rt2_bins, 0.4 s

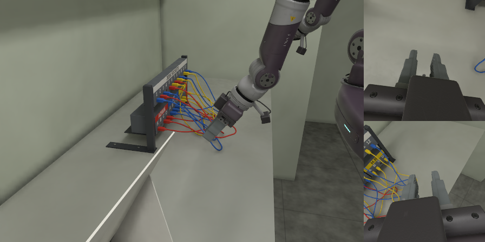R 318 -522 356, 55 -65 -52, -76 -65 0, 27. L 480 30 189, 58 0 -81, 0 -100 1, 27. Base. Camera 348 760 563, 26 -87 -41, -96 -28 -1

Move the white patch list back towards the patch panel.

0 128 127 127 128 128 128 183 128 127 128 128 128 128 183 127 136 128
